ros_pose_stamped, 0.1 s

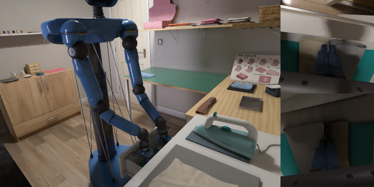R 454 -94 551, 19 -9 -98, -98 0 -19, 3. L 468 125 547, 19 9 -98, 98 0 19, 4. Base. Camera 991 -733 1380, -62 70 -36, 76 64 -6
right_pose: {position: {x: 0.4535, y: -0.0940, z: 0.5507}, orientation: {x: -0.700, y: 0.706, z: -0.098, w: 0.037}}
right_gripper: {position: 0.0030}
left_pose: {position: {x: 0.4676, y: 0.1248, z: 0.5469}, orientation: {x: 0.701, y: 0.706, z: 0.097, w: 0.037}}
left_gripper: {position: 0.0043}
base: {forward: 0.0000, left: 0.0000, turn_left: 0.000}

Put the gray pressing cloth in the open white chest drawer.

right_pose: {position: {x: 0.4465, y: -0.0944, z: 0.5447}, orientation: {x: -0.701, y: 0.706, z: -0.095, w: 0.033}}
right_gripper: {position: 0.0000}
left_pose: {position: {x: 0.4630, y: 0.1248, z: 0.5433}, orientation: {x: 0.701, y: 0.706, z: 0.095, w: 0.035}}
left_gripper: {position: 0.0066}
